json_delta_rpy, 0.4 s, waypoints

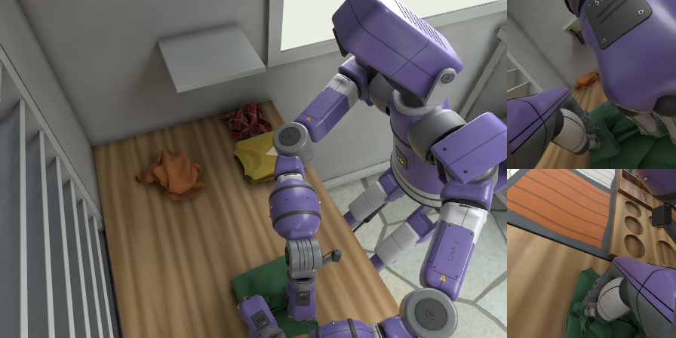R 439 216 838, -11 -35 -93, 29 88 -37, 0, tips 12 41 124, 21 49 125, 4 53 126, -13 47 121. L 562 192 839, 5 -37 -93, -13 92 -37, 0, tips 15 -37 125, 22 -52 126, 5 -53 127, -13 -47 122. Base. Camera 677 496 1823, -22 -58 -78, -93 36 0

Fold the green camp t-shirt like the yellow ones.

{"right": {"position": {"x": -1.0, "y": 7.6, "z": -1.2}, "rotation": {"roll": 4.5, "pitch": -1.5, "yaw": -0.1}, "grip": 0.31, "thumb": {"thumb_x": 2.7, "thumb_y": -19.8, "thumb_z": 0.1}, "index": {"index_x": -0.4, "index_y": 22.2, "index_z": 0.7}, "middle": {"middle_x": 0.1, "middle_y": 17.5, "middle_z": -1.4}, "ring": {"ring_x": -0.2, "ring_y": 22.3, "ring_z": 1.1}}, "left": {"position": {"x": 1.1, "y": 9.6, "z": -0.9}, "rotation": {"roll": 4.9, "pitch": 0.6, "yaw": 0.1}, "grip": 0.33, "thumb": {"thumb_x": -0.3, "thumb_y": 16.2, "thumb_z": -1.1}, "index": {"index_x": -1.2, "index_y": -19.9, "index_z": -0.8}, "middle": {"middle_x": -0.7, "middle_y": -18.1, "middle_z": -1.5}, "ring": {"ring_x": -1.0, "ring_y": -23.0, "ring_z": 0.5}}}
